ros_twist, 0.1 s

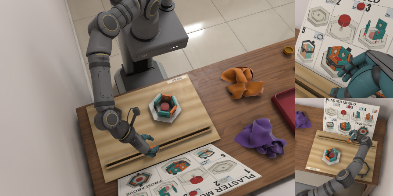R 599 -147 125, -7 57 -82, 99 11 0, 22, tips 12 22 105, 18 56 105, 3 57 106. Base. Camera 729 -212 870, -39 12 -91, 32 95 -1

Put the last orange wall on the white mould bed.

twist: {linear: {x: -0.006, y: -0.004, z: -0.165}, angular: {x: -0.03, y: 0.03, z: -0.13}}
gripper: {position: 0.022}
thumb: {thumb_x: 0.000, thumb_y: 0.000, thumb_z: 0.000}
index: {index_x: 0.000, index_y: 0.000, index_z: 0.000}
middle: {middle_x: 0.000, middle_y: 0.000, middle_z: 0.000}
cmd_vel: {linear: {x: 0.000, y: 0.000}, angular: {z: 0.00}}
